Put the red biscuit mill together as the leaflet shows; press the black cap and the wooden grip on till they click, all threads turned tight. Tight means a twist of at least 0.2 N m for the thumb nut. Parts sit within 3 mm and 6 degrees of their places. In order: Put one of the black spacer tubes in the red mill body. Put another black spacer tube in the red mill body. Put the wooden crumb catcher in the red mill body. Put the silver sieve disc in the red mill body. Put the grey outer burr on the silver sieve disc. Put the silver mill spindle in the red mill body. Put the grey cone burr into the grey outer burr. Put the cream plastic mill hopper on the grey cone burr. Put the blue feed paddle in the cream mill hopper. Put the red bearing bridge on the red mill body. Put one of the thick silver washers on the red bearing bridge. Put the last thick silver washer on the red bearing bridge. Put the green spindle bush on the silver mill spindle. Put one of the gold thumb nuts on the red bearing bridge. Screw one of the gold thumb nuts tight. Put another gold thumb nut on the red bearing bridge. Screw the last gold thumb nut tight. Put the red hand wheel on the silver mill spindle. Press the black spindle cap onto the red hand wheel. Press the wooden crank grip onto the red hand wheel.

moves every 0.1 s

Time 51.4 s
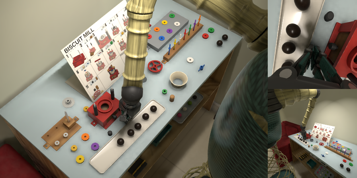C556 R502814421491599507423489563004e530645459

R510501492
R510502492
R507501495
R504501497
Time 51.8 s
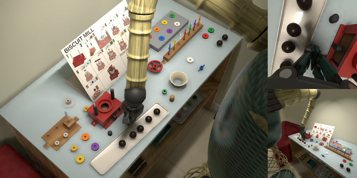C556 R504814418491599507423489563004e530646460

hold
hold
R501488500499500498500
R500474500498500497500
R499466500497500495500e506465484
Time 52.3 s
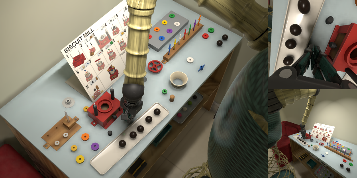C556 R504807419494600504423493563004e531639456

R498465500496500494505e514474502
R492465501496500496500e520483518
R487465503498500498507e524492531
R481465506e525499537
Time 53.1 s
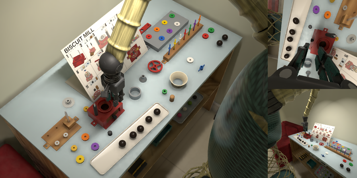C556 R488779424500600500423500563030e547622466

R463487511500500500510e499525519
R458495512e492532515
R452500514500500501510e486538511
R450503515
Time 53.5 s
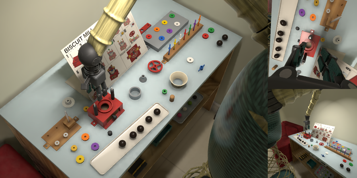C556 R467776431500600500423500563050e546629470

R450504515
R450506515
R450508516e476547496
R451511515e474549492
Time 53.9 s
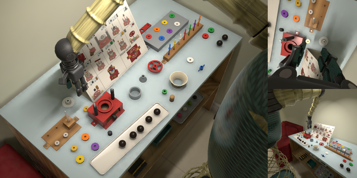C556 R445778438500600500423500563050e539643470

R453514513501499501503e474551489
R464522510
R477530506501500501500
R490537502
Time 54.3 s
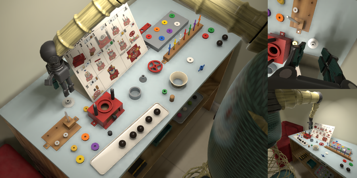C556 R431788443501600500422501563053e531658467

R498541499
R501540498
R501534499
R501520499
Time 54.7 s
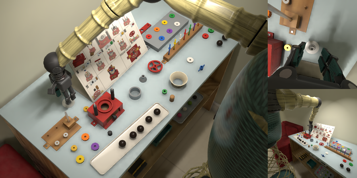C556 R431804443500600500422500563053e528671465

R501507498
hold
hold
hold
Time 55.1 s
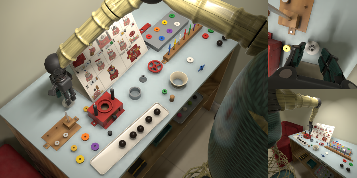C556 R431804442500600500422500563053e527672465

hold
R501508499500500500482e494521493
R502516499500500500479e494527493
R502520498
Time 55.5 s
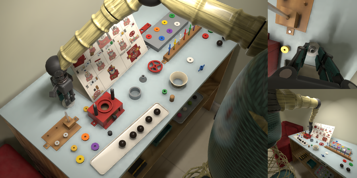C556 R431808442500600500422500563031e526673464

R501519499
R502513499
hold
hold
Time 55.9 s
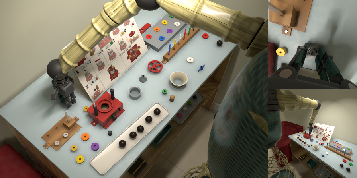C556 R431813442500600500422500563032e526678464

hold
hold
hold
hold
R500499499
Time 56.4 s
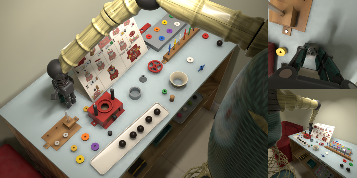C556 R431813443500600500422500563032e526677464

hold
hold
R501500499
hold
R501500499500500500468
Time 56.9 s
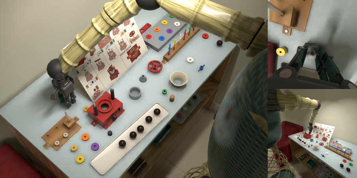C556 R431813443500600500422500563032e526677464

hold
hold
hold
hold
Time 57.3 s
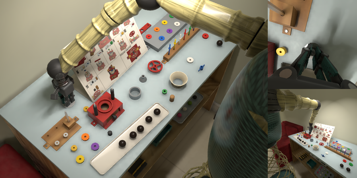C556 R431813443500600500422500563013e526678464

hold
R500491498
R500477498
R500461499
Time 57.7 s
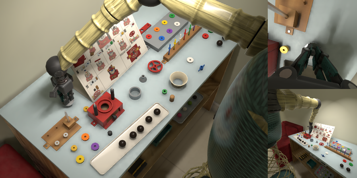C556 R431807443500600500422500563013e527674464

R501450498
R501444498e505478502
R501443499e505478501
R507448496500502500500e507480504
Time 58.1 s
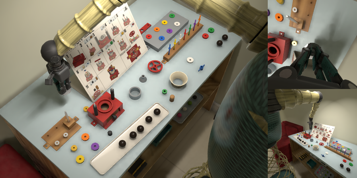C556 R432783443499600500423499563013e531657467

R518456493500506500500e510477505
R531467489500511499500e512475504
R543478485500515499500e513475504
R550490483500517499500e512477503
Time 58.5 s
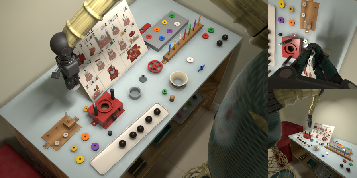C556 R447771438499600501435499576013e539639469

R553499483500518499500e510481501
R552505482500518499500e506486498
R550508482500518499500e503489495
R543512485500515499500e498496494
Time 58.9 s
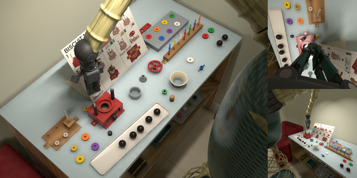C556 R468773432500600500457499590013e544625465

R532519489500511500500
R519529493500506500500
R508538496
R502540498
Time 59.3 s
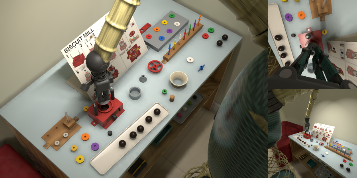C556 R475786430500600500464500593013e540627461

R501536498e481538502
R501524498
R501511498
hold
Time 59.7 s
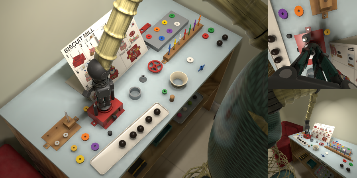C556 R475795430500600500464500593013e535634459

hold
hold
R502502498
R502506499500501500500
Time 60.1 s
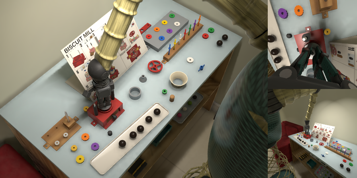C556 R476795430500600500464500593013e535634459

R502508499
R501507499
R501507498
R501508498
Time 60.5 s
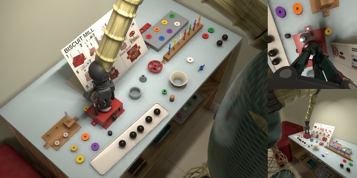C556 R476799430500600500465500594013e534636459

hold
hold
hold
R501502499501500500513
hold
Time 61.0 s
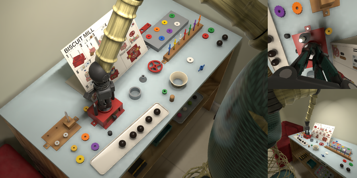C556 R476800430500600500465500594013e533637459

hold
hold
hold
R501502498
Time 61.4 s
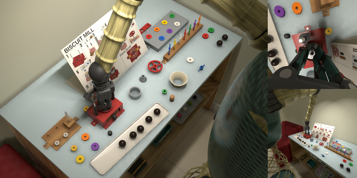C556 R476800430500600500465500594024e533637458

R501500498
R501490498
R501477498
R501463499e515490516
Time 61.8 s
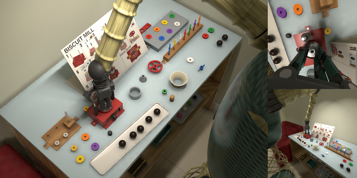C556 R476795430500600501465499594026e535633459

R502457500500500500514e519486517
R510462505500504500500e521486518
R518472511499508500533e521489519
R525484517500512500500e518494518
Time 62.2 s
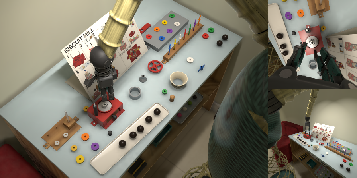C556 R480779433499600500471500596052e545620462

R529494520500513499521e514499517
R527500518500512499500e510503515
R523502515500511500511
R519506512500509500500
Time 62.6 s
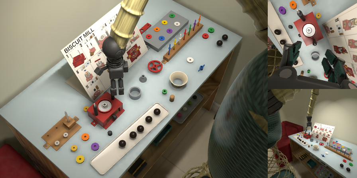C556 R491777441500600500489500599082e551614464

R518510511501508500503
R519519513501509500500
R520528513500509500500
R522536514500509500503
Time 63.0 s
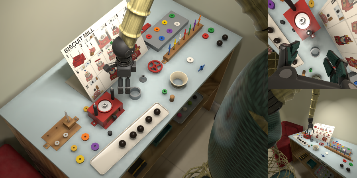C556 R498783447500600500500500600085e550616464

R523539515501510500505
R520537512501509500500e479533503
R515533508501507500500e482534506
R509526504e488531509
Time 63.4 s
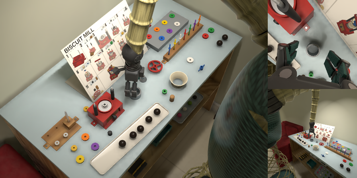C556 R507801454500600500515500599090e540625459

R504519501501501500500e493527512
R502510498e499520516
Re504515519
hold
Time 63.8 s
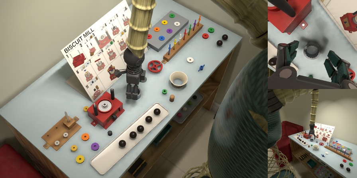C556 R508806454500600500516500599091e536628457

R500501498
R501502498500500500487
R503507498
R505513497
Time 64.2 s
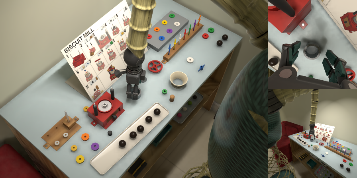C556 R509807454500600500516500599077e536629457

R504517497
R502516497
R501510497
hold
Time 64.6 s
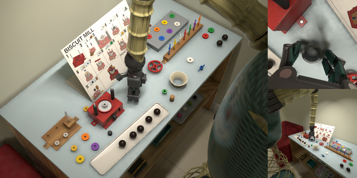C556 R509812454501600500516500599078e532634454

hold
hold
hold
R501502497
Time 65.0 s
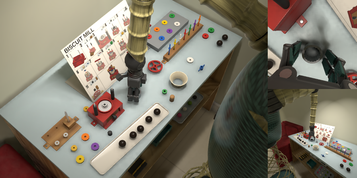C556 R510812454500600500516500599077e532634454

R501502496
hold
hold
hold
